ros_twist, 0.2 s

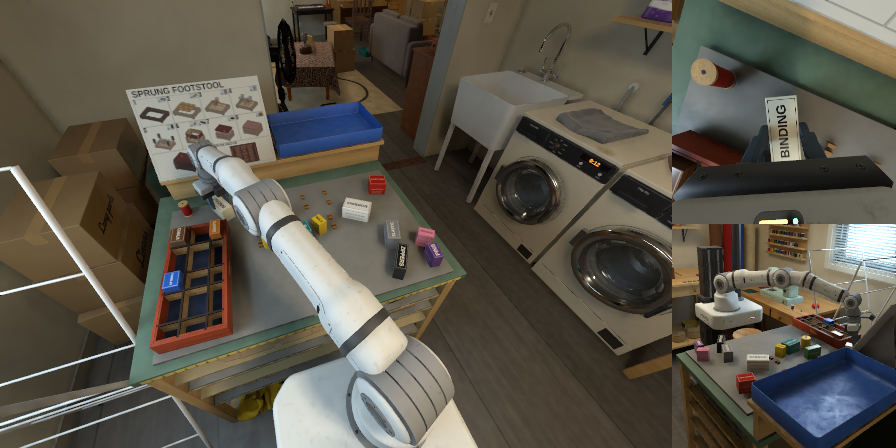R 802 317 69, 18 10 -98, 49 -87 0, 42. Base. Camera 0 126 715, 65 -20 -73, -30 -95 0

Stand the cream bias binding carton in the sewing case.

twist: {linear: {x: 0.001, y: -0.001, z: 0.049}, angular: {x: 0.00, y: 0.00, z: 0.00}}
gripper: {position: 0.039}
cmd_vel: {linear: {x: 0.000, y: 0.000}, angular: {z: 0.00}}
